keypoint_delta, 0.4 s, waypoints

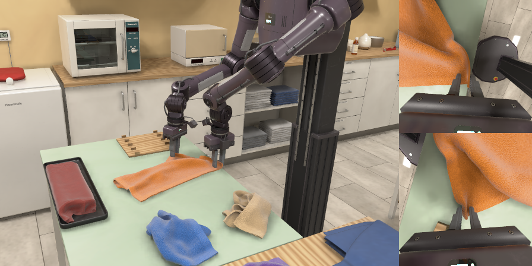R -88 667 1425, -3 100 -5, -51 -6 -86, 17. L 87 666 1335, -1 100 0, 85 1 52, 21. Base. Camera 1482, 1 38 93, 100 -2 0

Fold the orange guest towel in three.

R500502500499499497505500507 L499501500496499497506499503 B500500500
